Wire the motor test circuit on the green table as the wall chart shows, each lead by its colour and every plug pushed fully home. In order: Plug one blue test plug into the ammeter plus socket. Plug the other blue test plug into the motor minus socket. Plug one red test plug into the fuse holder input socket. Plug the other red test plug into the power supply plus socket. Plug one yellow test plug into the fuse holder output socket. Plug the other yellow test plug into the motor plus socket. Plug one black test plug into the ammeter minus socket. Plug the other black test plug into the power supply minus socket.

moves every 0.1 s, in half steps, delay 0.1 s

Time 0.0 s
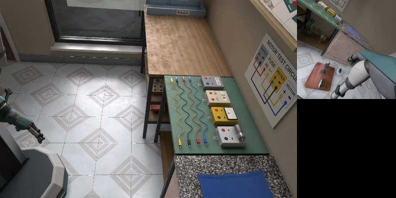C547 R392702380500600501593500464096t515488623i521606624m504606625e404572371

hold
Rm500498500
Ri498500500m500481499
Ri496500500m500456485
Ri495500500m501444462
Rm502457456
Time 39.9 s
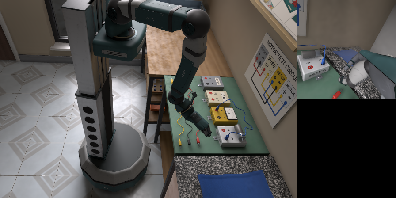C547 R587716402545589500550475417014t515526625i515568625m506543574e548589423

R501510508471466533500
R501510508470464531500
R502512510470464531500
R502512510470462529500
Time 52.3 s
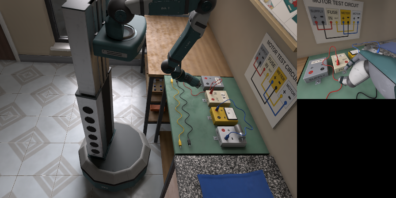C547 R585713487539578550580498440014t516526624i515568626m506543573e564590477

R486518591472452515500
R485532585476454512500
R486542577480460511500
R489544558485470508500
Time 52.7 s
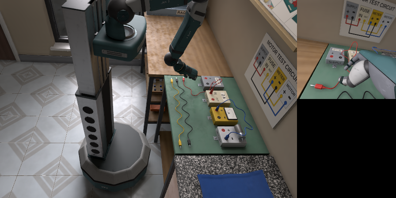C547 R580718506513590541596498474015t516526624i515568626m506543574e561586494

R492540542491480506500
R495524521496490503500
R497510509498496500500
hold
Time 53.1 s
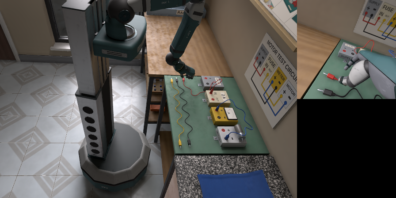C547 R579725513505593536599501486015t516526624i515568626m506543574e561590499

hold
R500498500
hold
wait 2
R501514516504500499500
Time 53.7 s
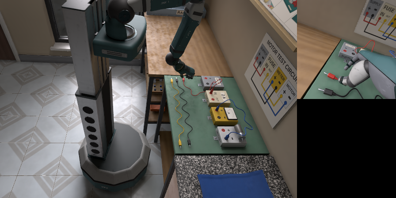C547 R578725513505593536599500486015t516526624i515568626m506543574e561590499

R501530532508500499500
R500542540510500498500
R500544536510500498500
R499540522
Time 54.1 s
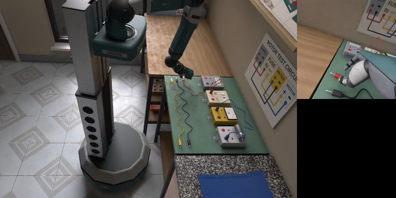C547 R579732520505591541599500487015t516526624i515568626m506543574e560596503

R500530510
R499516504
hold
hold
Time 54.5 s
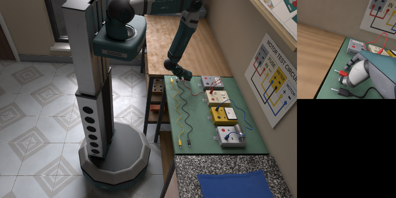C547 R579737522505590543599501487015t516526624i515568626m506543574e560603505

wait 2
Rt499504500i500495500
hold
Rt500504500i500494500
Rt500504500i500494500
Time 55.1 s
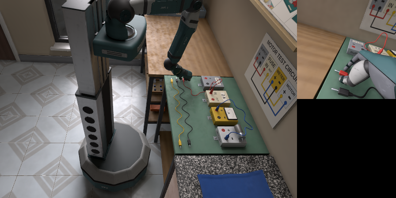C547 R579737522505590543599501487009t515529624i515564626m506543574e560603505

Rt500504500i500494500
Rt500504500i501494500
Rt500504500i501494500
Rt500504499i501494498
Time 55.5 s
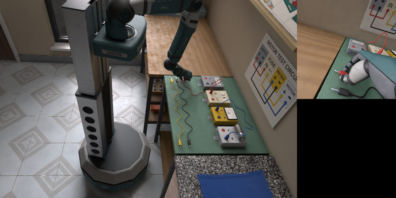C547 R579737522505590543599501487003t515533624i516558626m506544574e560603505

Rt502516495i503483493m500500498
R500502500t503527488i505473486m500500497
Rt504530486i506472485m500500497
Rt504531486i506471485m500500497
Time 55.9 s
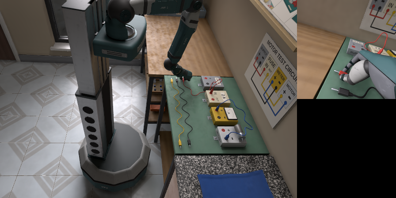C547 R579737522505590543599501487000t515534624i516556625m506544571e560604505

Rm500500497
Ri506471485m500500497
Rm500500497
R500486500497496496500
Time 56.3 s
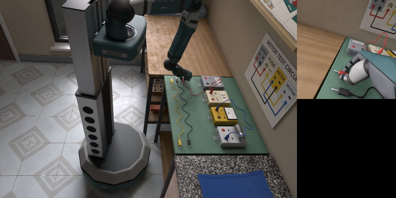C547 R579737522505590543599501487000t515535624i516556625m506544569e560604505

R502460500493490493500m500500497
R506438501486482486500
R511428502478474479500
R513432504474468476500m500500497
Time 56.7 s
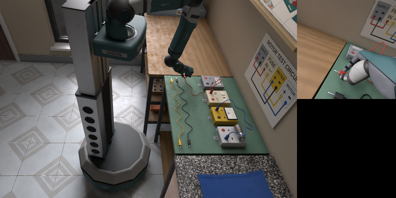C547 R580728522508593537600493496000t515535624i516556625m506544566e559597505

R517440503469464472500
R519450503467464471500
R521458503465464469500
R523466503465464469500
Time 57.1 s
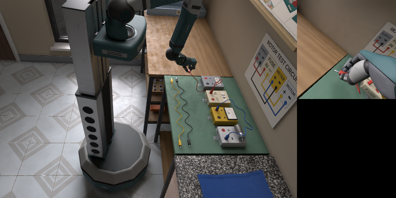C547 R584716522520596519594476525000t515535624i516556625m506544563e558586505

R525472504465466469500
R527476504462468467500
R529480502462468467500
R531484501462470467500
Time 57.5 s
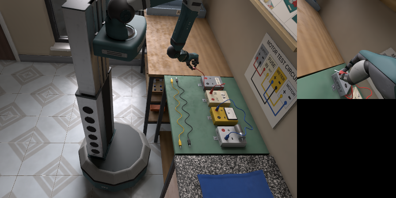C547 R590710521540592501577466554000t515535624i516556625m506544563e556583505

R535488503461472468500
R539492502460474466500
R538496500460476466500
R540504500458476466500
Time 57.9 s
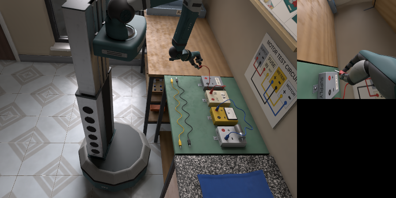C547 R598707521561578487556469577000t515535624i516556625m506544563e557584506

R540510500458478466500
R538524500458480466500
R536538500463484469500
R531548501470488474500
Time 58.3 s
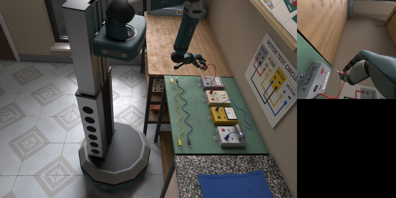C547 R607710521580555477537483591000t515535624i516556625m506544563e558592506

R520552501477492481500
R510540500486494488500
R504520499
hold
